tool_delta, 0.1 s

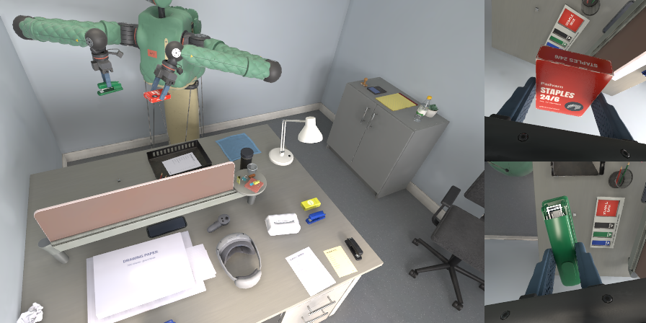R -597 744 1316, -1 100 0, 64 0 -77, 27. L -343 743 1246, -40 85 -35, 66 0 -75, 70. Base. Camera 1345, 5 68 74, 100 -7 0

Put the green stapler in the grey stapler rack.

R475517550500500485492 L499500501500500500495 B500500500
